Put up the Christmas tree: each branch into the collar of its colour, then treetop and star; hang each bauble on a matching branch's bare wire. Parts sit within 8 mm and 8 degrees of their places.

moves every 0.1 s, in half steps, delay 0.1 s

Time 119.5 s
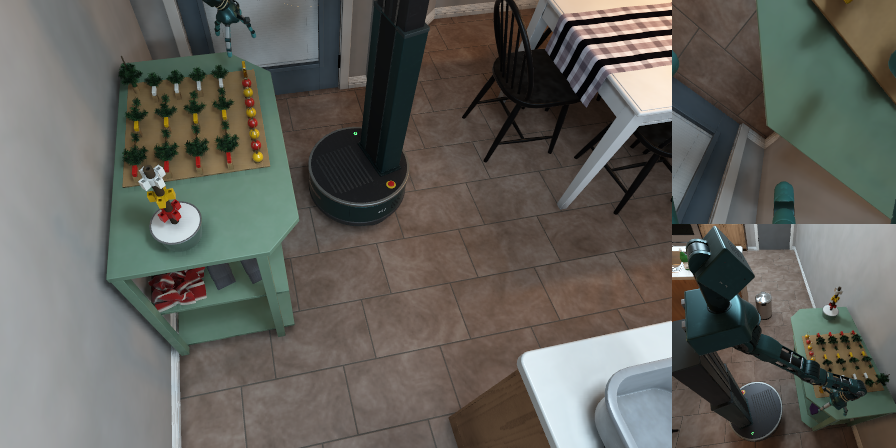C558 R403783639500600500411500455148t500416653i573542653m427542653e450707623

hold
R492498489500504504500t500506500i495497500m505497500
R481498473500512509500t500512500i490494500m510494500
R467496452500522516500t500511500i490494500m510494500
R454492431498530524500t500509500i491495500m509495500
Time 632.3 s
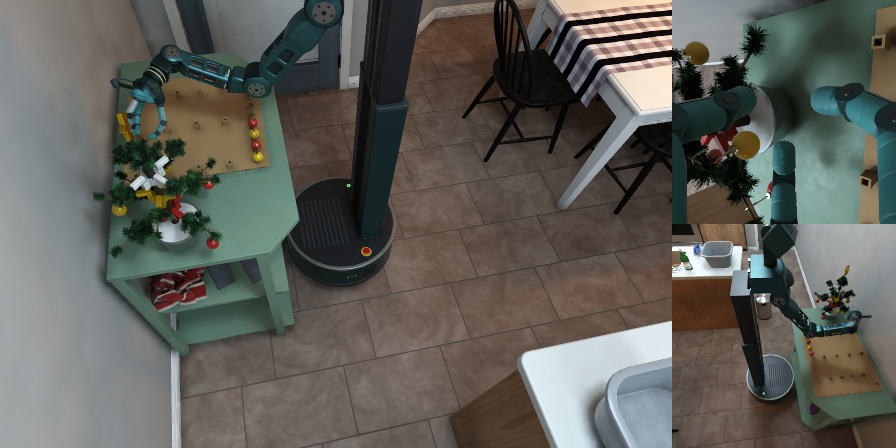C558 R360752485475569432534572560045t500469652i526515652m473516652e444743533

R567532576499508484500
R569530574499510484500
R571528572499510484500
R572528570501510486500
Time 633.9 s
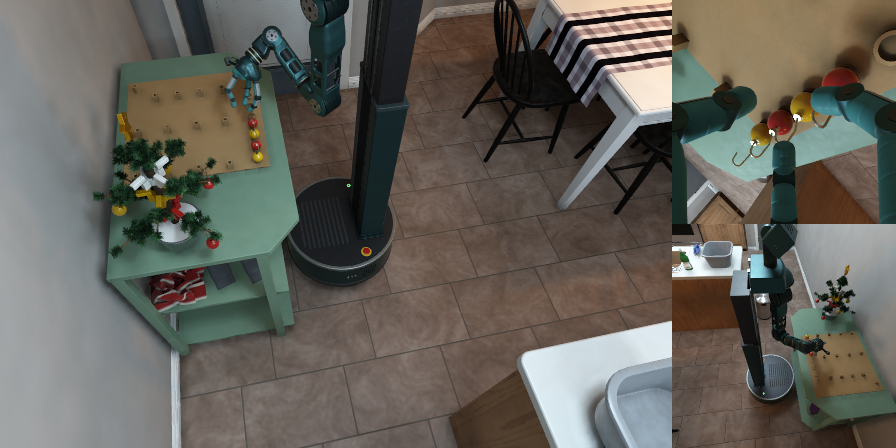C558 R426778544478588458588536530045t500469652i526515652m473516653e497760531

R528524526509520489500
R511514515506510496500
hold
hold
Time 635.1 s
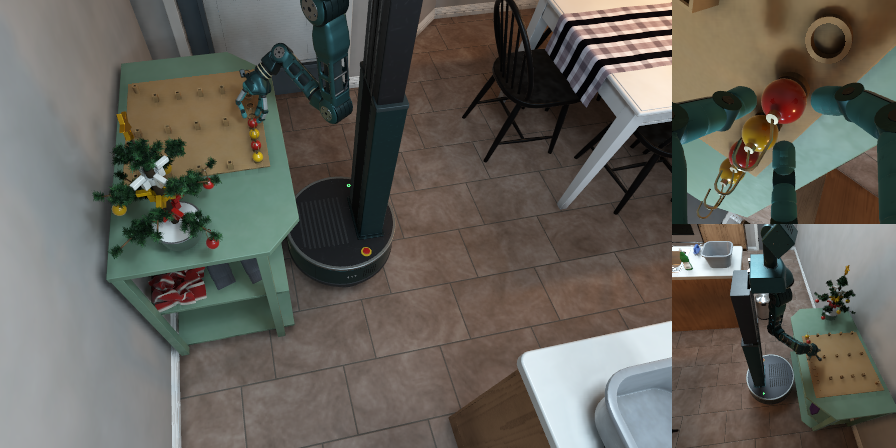C558 R431794546480592467595527516045t500469652i526515652m473516653e505759522

R496518494500500502500
R498510496
hold
R500500500
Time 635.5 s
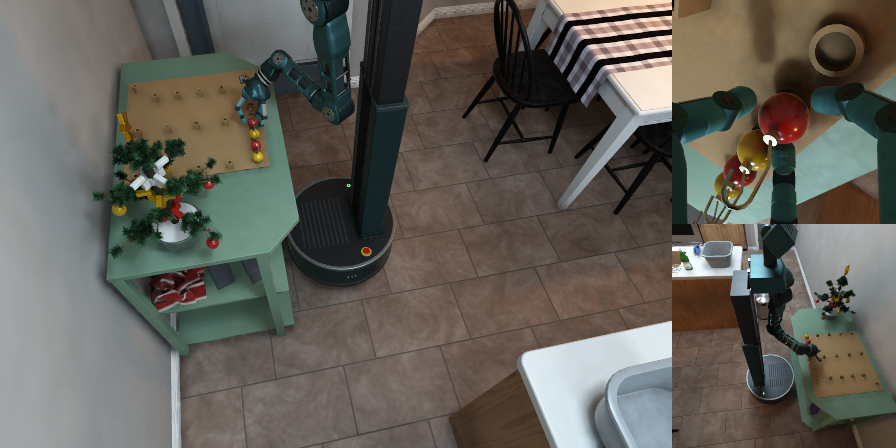C558 R429799544479592467595528516045t500469652i526515652m473516653e507759522

Rt500502500i498499500m503499500
Rt500504500i497498500m504497500
Rt500504500
Rt500504500i497498500m504497500
Rt500504500i497498500m504497500
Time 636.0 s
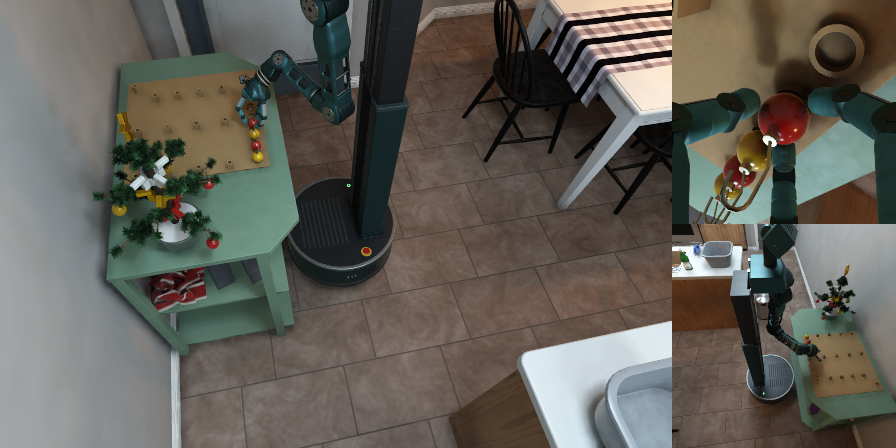C558 R429799544479592467595528516038t500473652i524514652m476514653e507759522

Rt500502501i497498501m501500500
Rt500501500i501500500m502499499
Rt500503498i496498498m506496497
Rt500507497i492496496m510494496
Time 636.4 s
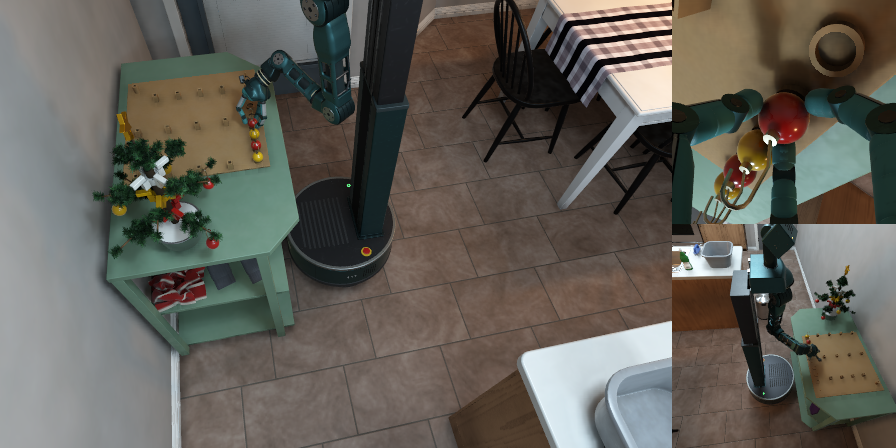C558 R429799544479592467595528516036t500474653i523513653m477513653e507759522

hold
R500500500502500500500t500506498m508495497
R500498500506496498500
R498498498512492495500
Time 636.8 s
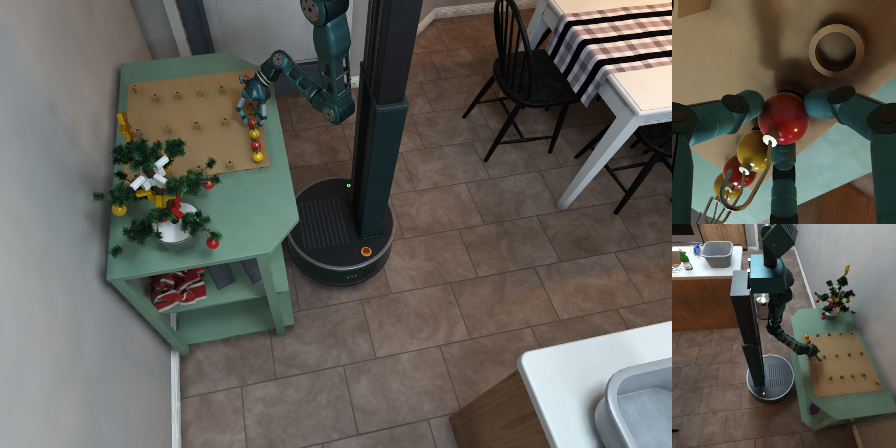C558 R430799544479592468595527517034t500475652i522513652m478513652e507759522

R498498498518486495500
R498496496522482493500
R498496496526480492500
R498498496528480492500
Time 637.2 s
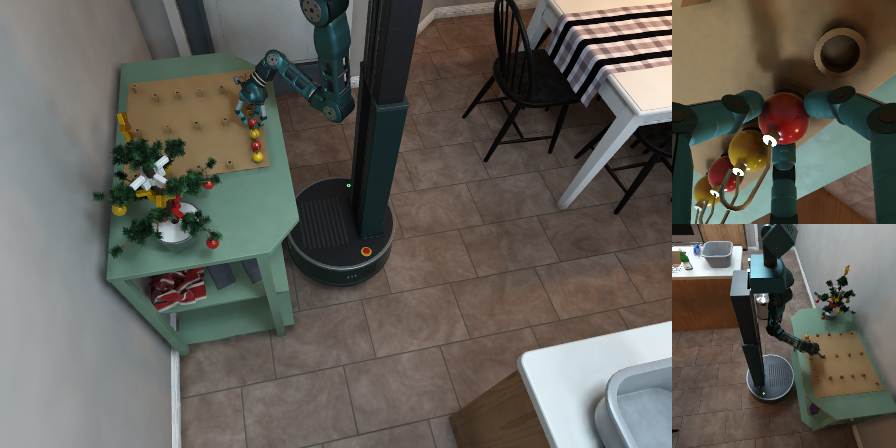C558 R429798544487597480593519531034t500475652i522513652m478513652e507759524

R498498496528478492500
R498498496527478490500
R498498494527480490500
R498500494526480492500
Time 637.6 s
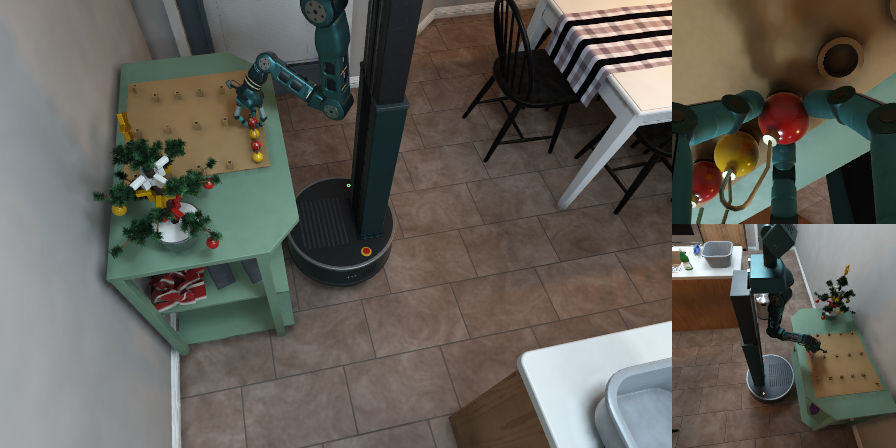C558 R429798544495600500587504548034t500475652i522513652m478513652e506760527

R498500496526478492500
R500500496527478490500
R500502494527480490500
R500502494526480492500
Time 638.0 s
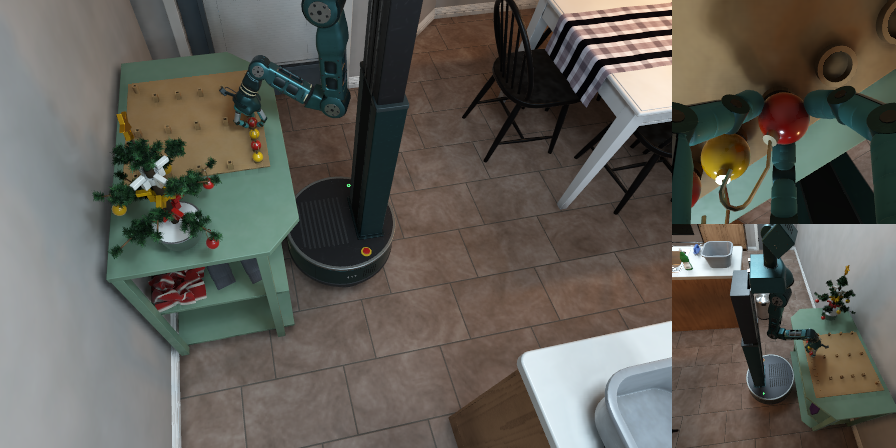C558 R429798543500598520578488561034t500475652i522513652m478513652e504760530

R500502496524480493500
R500502496522482493500
R500502496518486495500
R500502498512492497500t500504498i495497498m506496498
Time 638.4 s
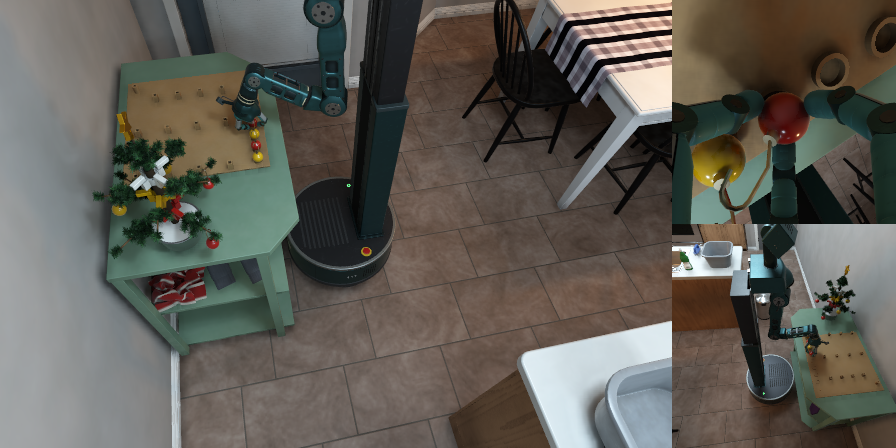C558 R429798543501593537568472568034t500475652i522513652m478513652e503760532

R500502500506496498500t500501499i498499499m502499499
Rt500499500i501500500m499500500
Rt500499500i501501500m499501500
Rt500498500i502501500m499501500
Rt500498500i502501500m498501500
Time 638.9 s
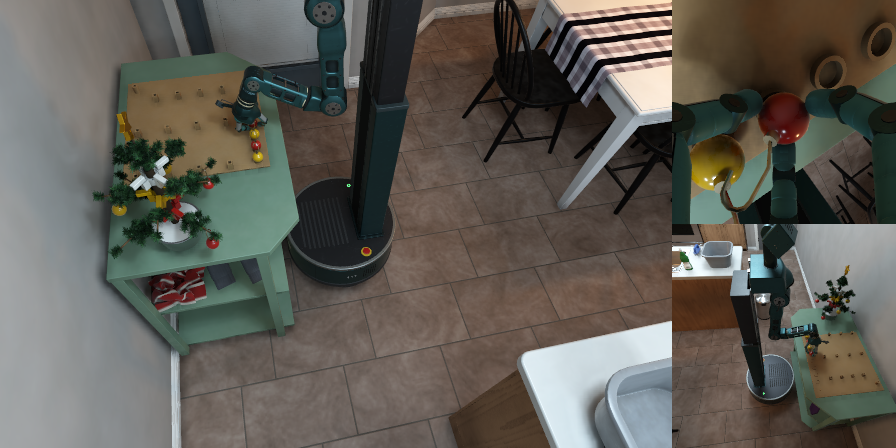C558 R429799543501591541566468568037t500474652i523513652m477513653e503760532

Rt500497500i503502500m497502500
Ri502501500
Rt500498500
Ri501501501
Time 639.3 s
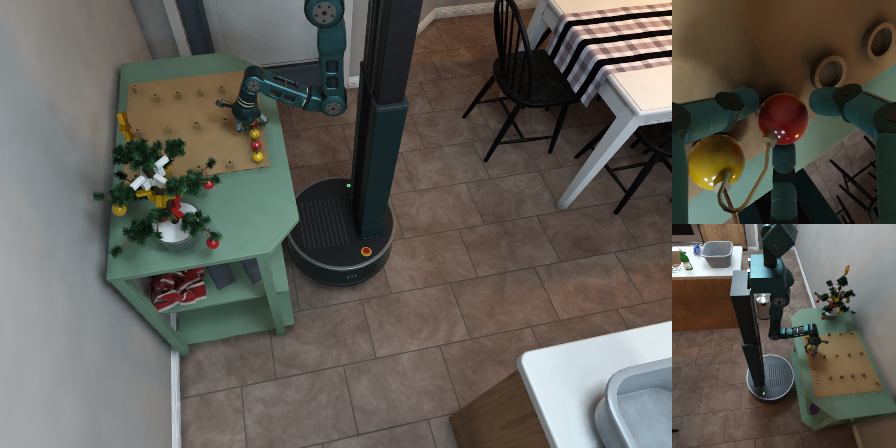C558 R429799543501591541566468568043t500470652i526515652m474515653e503760532

hold
R502500500494502504500
R502500502487506509500
R502498504481508513500
R502498504477510517500
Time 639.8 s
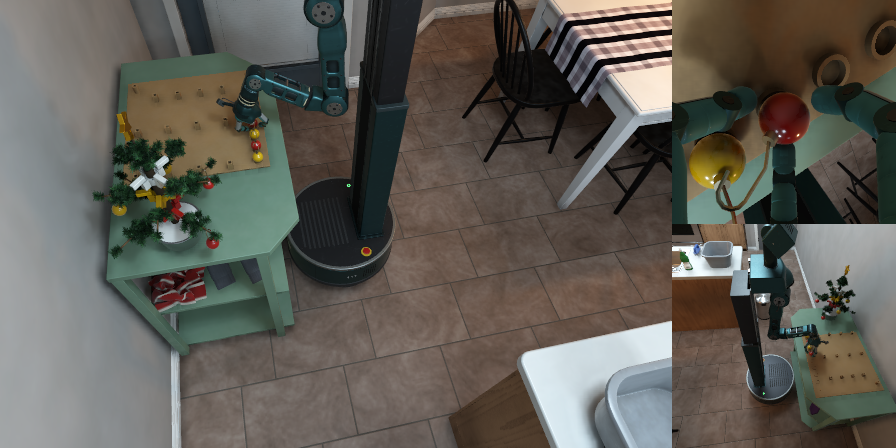C558 R429799543499593536568474568045t500470652i527515653m473515653e505760532

R504500504475512518500
R502500504473512520500
R502500504473512520500
R504500506473512520500
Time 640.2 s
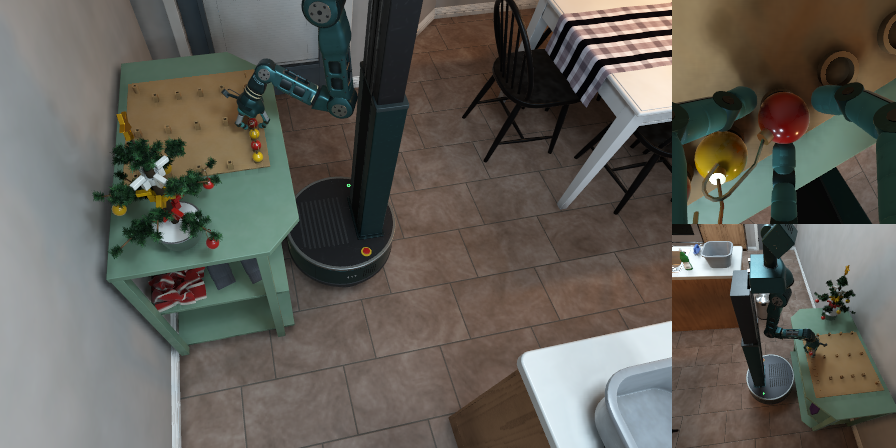C558 R429799543489598519576496565045t500469652i527515653m473515653e511759528

R502500506473512520500
R502502504473512520500
R504502504473512520500
R504502504473512520500
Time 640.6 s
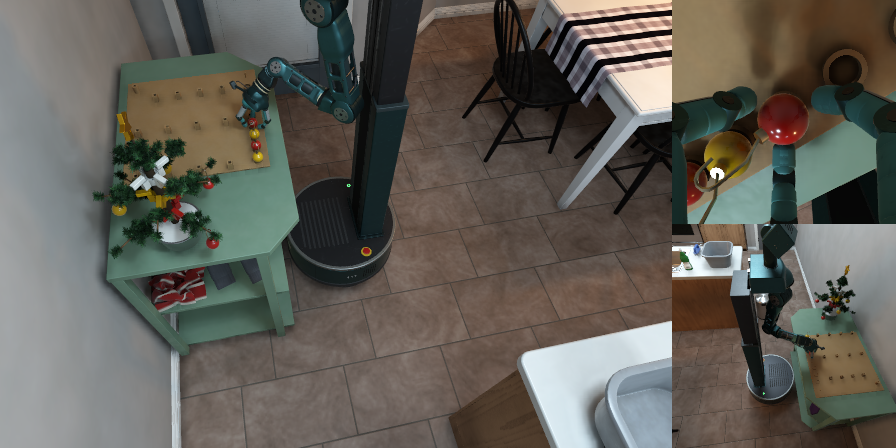C558 R429799544475597500580521556045t500469652i527515653m473515653e515758521

R504502502473512520500
R502502502473512520500
R502502504475512520500
R502502504477510517500
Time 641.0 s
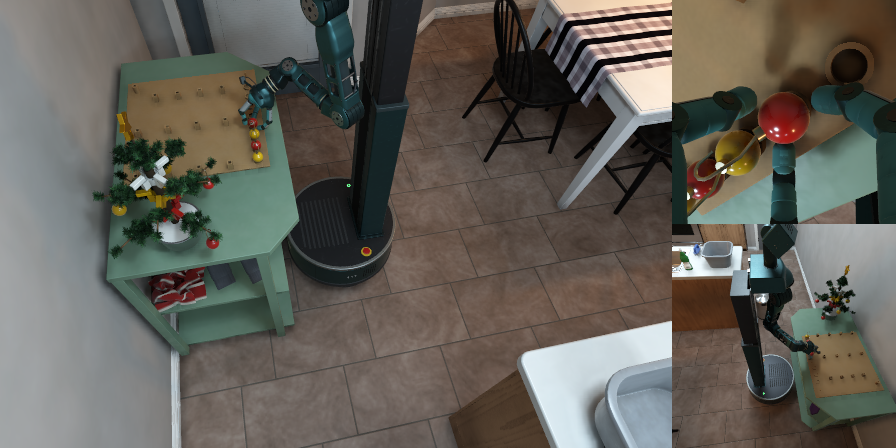C558 R430799544460590484580543542045t500469652i527515653m473515653e513757514

R502502502483508513500
R502500502489506509500
hold
R500500500498500500500
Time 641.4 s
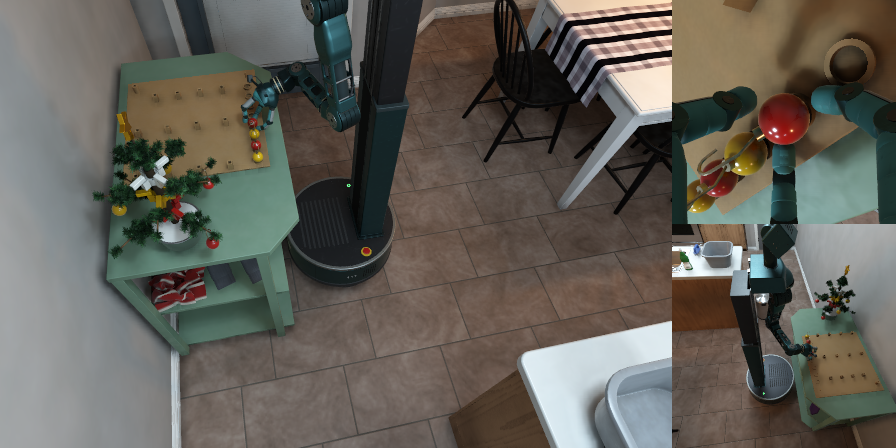C558 R430799544449582475577557530045t500469652i527515653m473515653e511756510

hold
Rt500504501i495497500m505497500
hold
Rt500505500i495497500m505497500
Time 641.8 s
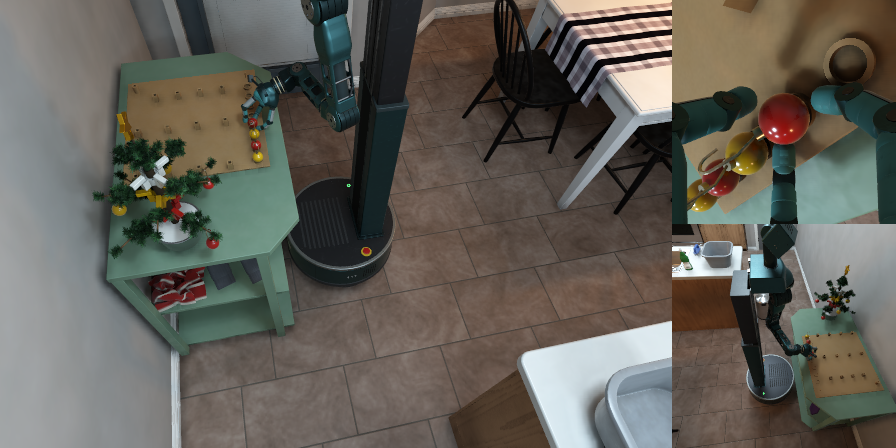C558 R430799544449582474577557529043t500470652i526515653m474515653e510756510

Rt500506500i495497500m505497500
Rt500502499i498499499m502499499
Rt500504498i494497497m506496497
Rt500508497i490494495m511494495
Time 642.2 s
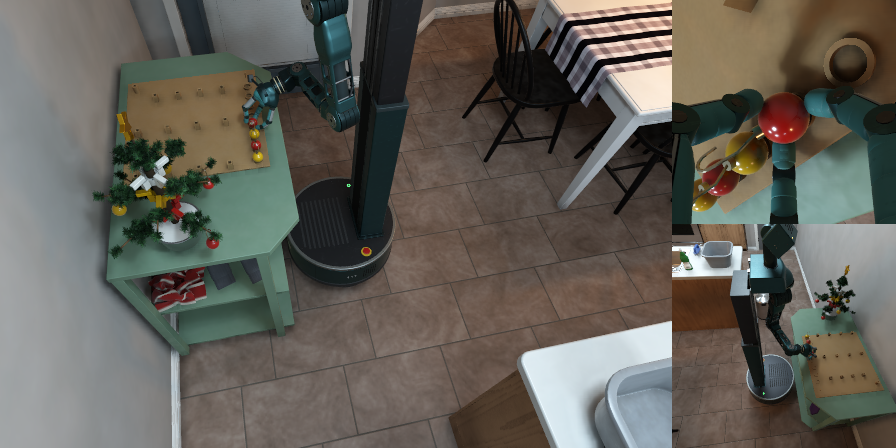C558 R430799544449582474577557529035t500474653i522513653m477513653e510756510

Rt500510496i488493494m512493494
R500494500
R500482500t500506498i492496497m508495497
R500468498
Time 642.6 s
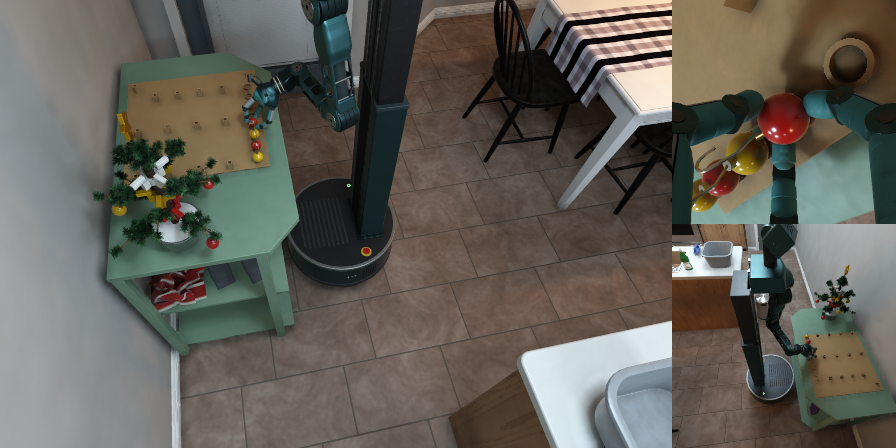C558 R430798544449582474577557529033t500475652i521512652m479512652e510756510

R500458498
R500456500
R500460502
R500472500
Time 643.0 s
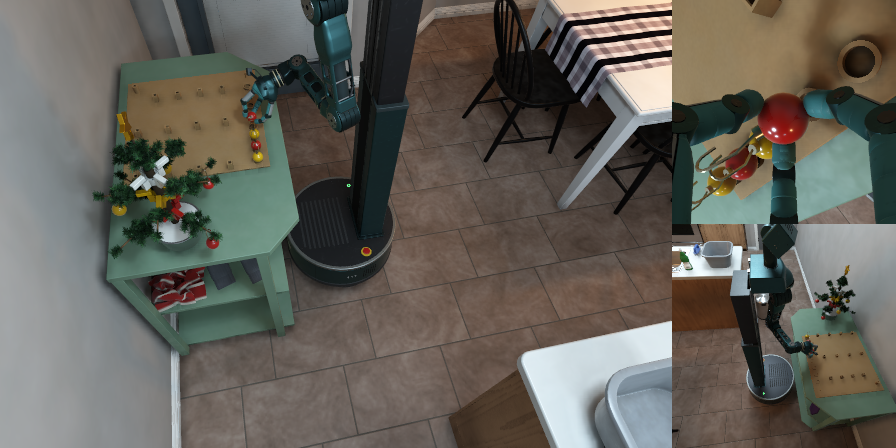C558 R430790544449582474577557529033t500475653i521512652m478513653e511756510

R500488500
hold
hold
R480494501502492506500
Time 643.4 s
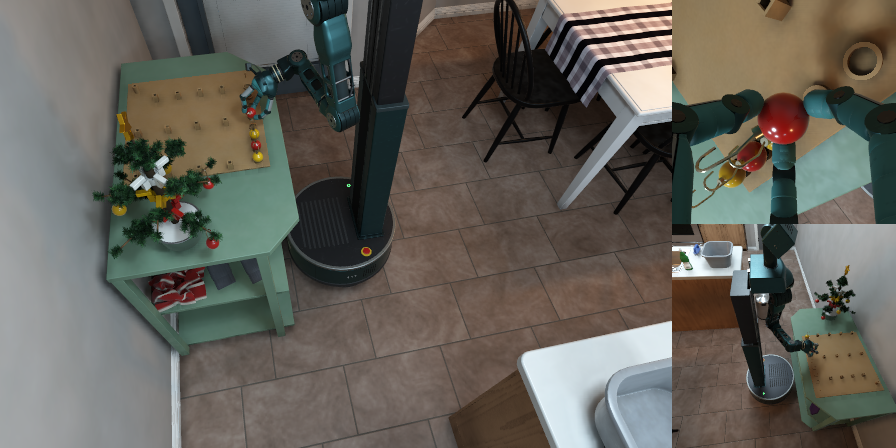C558 R430786544449582474577557529033t500475653i521512652m478513653e510756510

R456488501505484512500
R433486492499478516500
R419482479491476517500
R414482463483478515500
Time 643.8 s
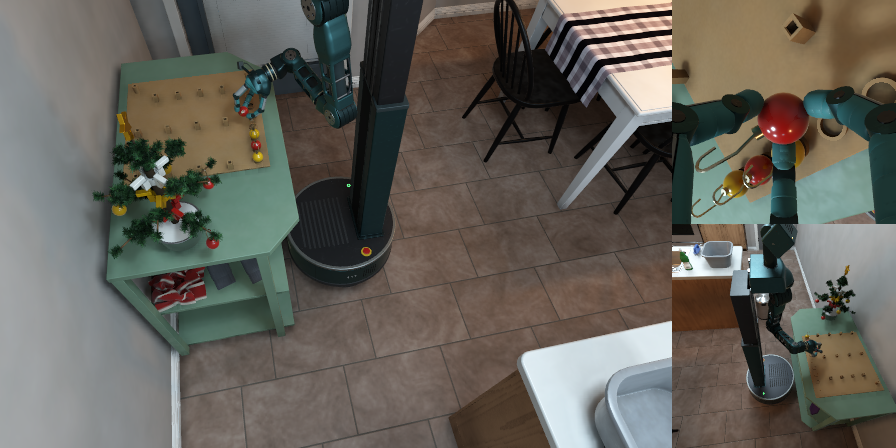C558 R421784543446578470569562538033t500475653i521512652m478513653e508758518

R415484447479478513500t500508497i490495496m510494496
R422488437477480509500t500509497i489494496m511493495
R426492430474482508500m512493495
R431494424474484504500
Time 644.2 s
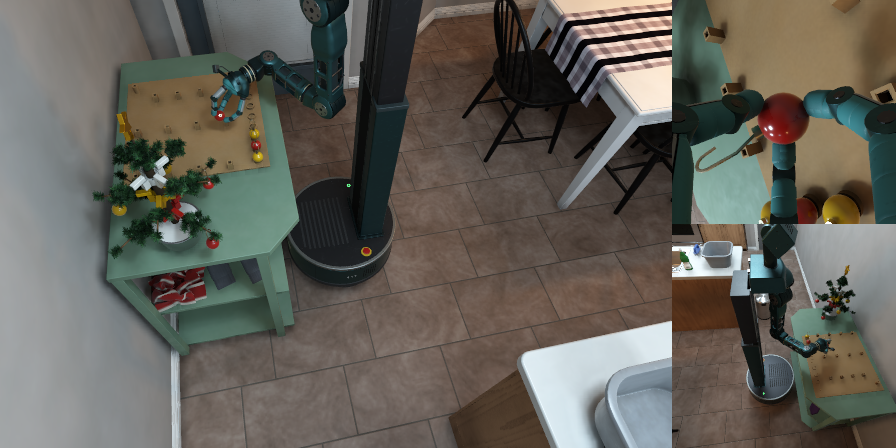C558 R403781532446568450556573538033t500475653i521512652m478512652e498760530

R433496422476486501500i489494495
R437496420478488499500t500509496
R439498418478490497500
R441498415480494497500
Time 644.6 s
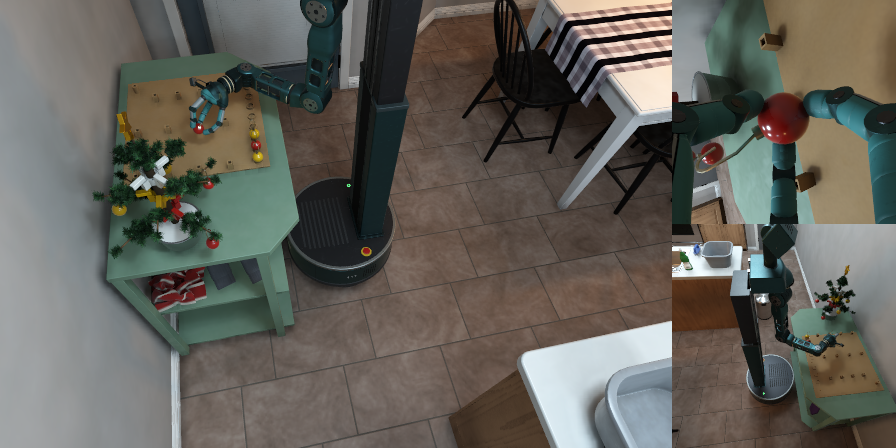C558 R388779515452557433551580531033t500475653i521512652m478512652e487760535

R443500413480496495500
R445500413480498493500
R445502413481502491500
R447502413483504487500
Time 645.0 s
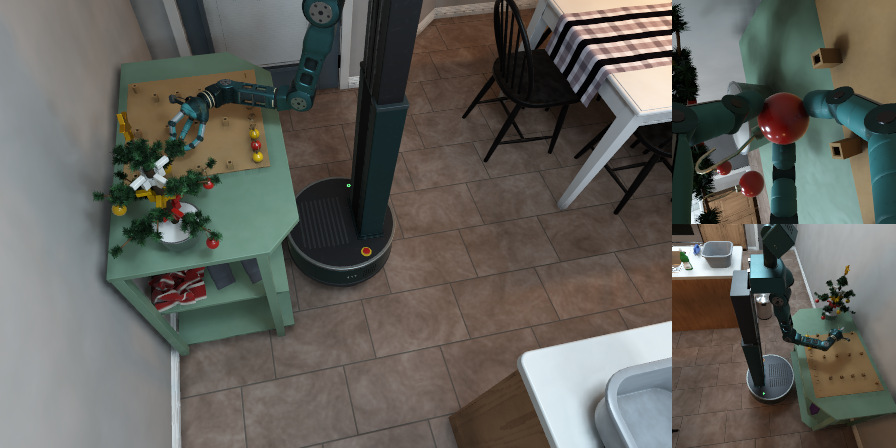C558 R376779496457547423554582520033t500475652i521512652m478512652e475758535

R448502411483508485500
R448502411481510481500
R452502411478512475500
R459498412476514471500
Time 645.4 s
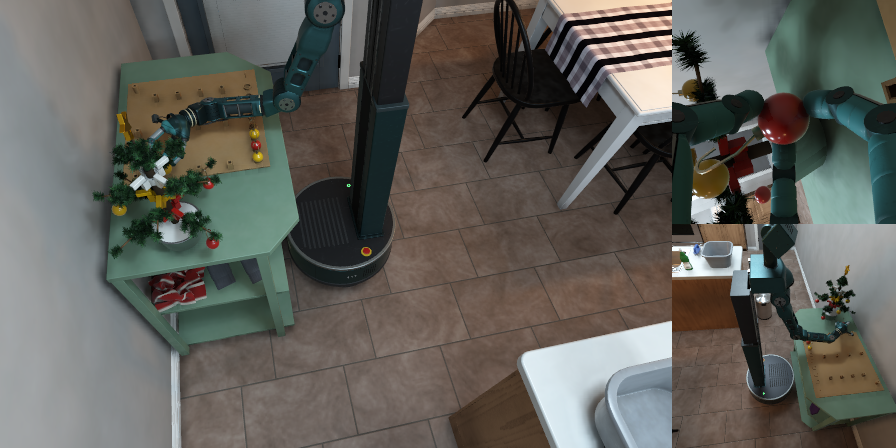C558 R364779476459541419563577507033t500475652i521512652m478512652e463754529

R469498418474514470500
R482498439478510475500
R492496462483506481500
R497496484t500507497i490495496m510494495
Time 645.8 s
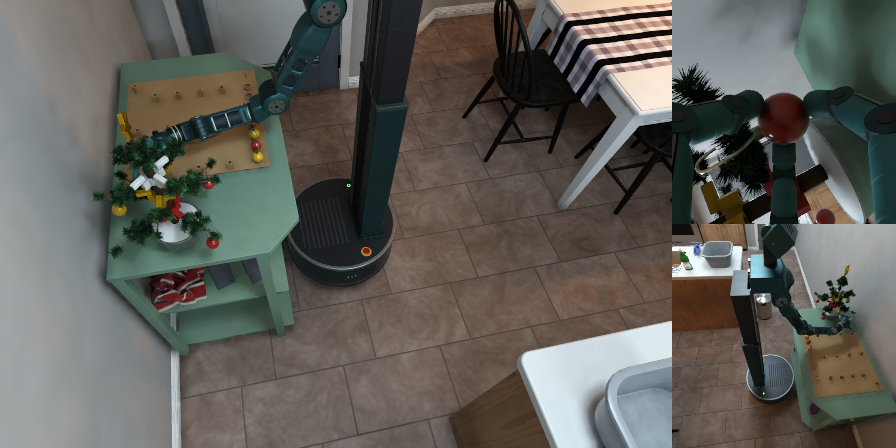C558 R357778458460535415578562488033t500475652i521512652m478512652e455750522

R500500496498502496500t500506498i492496497m508495496
Ri492496497
Ri492496497
Ri492496497
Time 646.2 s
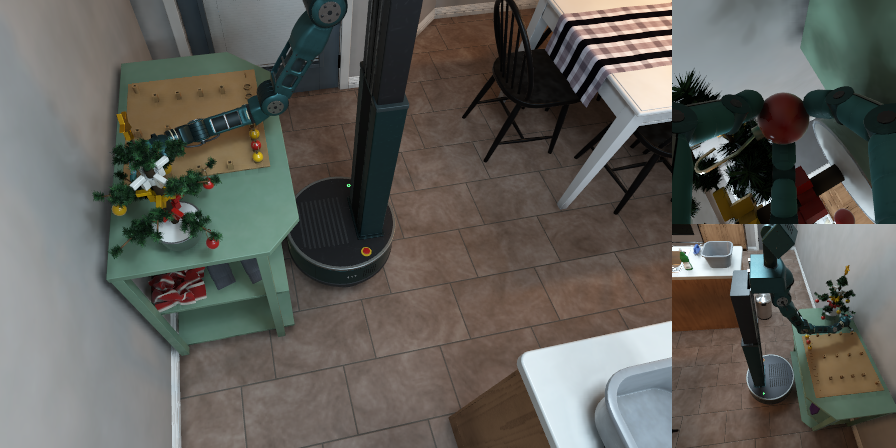C558 R357778456460533414581557484033t500475652i521512652m478513652e454749520

R498500498500500502500
R496500496498502504500
R494500492498502506500
R493502490498500506500
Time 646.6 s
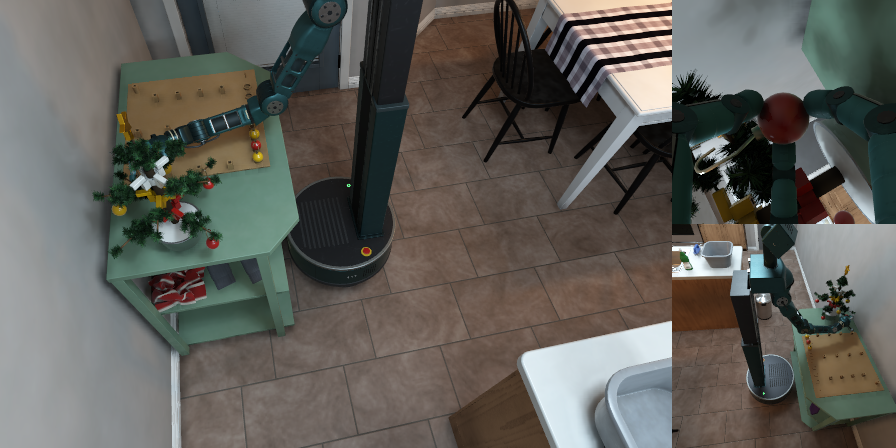C558 R356778456459532415580558484033t500475652i521512652m478512652e454749520

R493502490498500506500
R493502490498502506500
R493500490496502506500
R494502492498502504500
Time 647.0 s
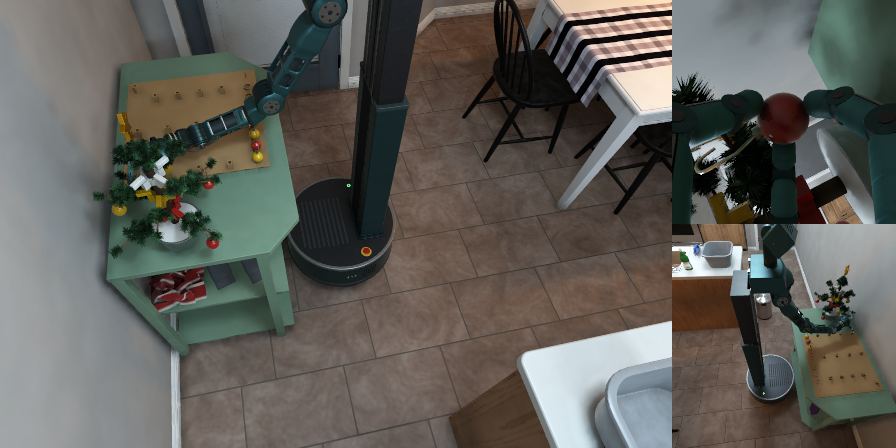C558 R355778454457529415577562482033t500475652i521512652m478512652e451747518

R491502491
R491500489500500502500
R493504488
R495504490
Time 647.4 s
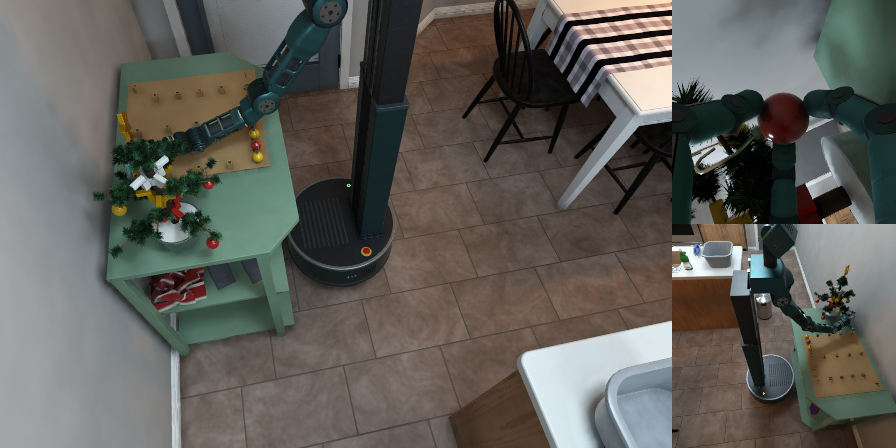C558 R353779452456527415575563481033t500475652i521512652m478512652e448744516

R498506494
R498508498
R498510500
R500508502502500498500
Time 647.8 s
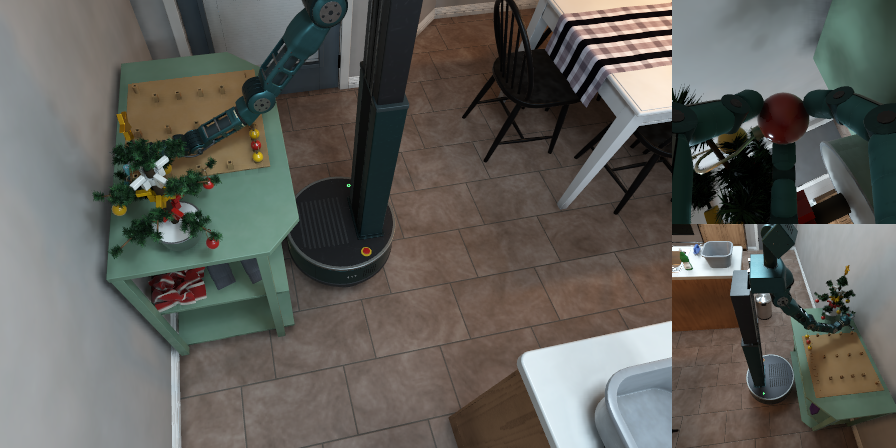C558 R352780450456527415575564481033t500475652i521512652m478512652e444742515

R500506502504500496500
R502506502506500496500
R502502504506500498500
R502504504506502498500
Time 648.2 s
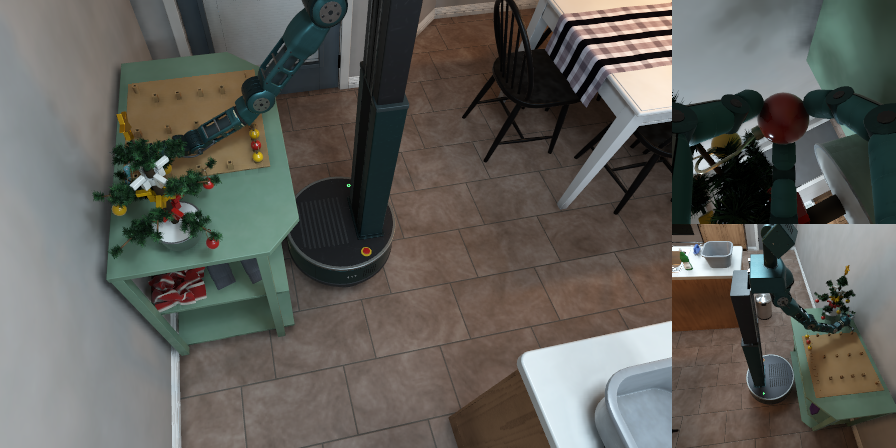C558 R352782451456530415576562483033t500475652i521512652m478512652e445742515

R500506504506502496500
R502504502504500496500
R502502502502500498500
hold
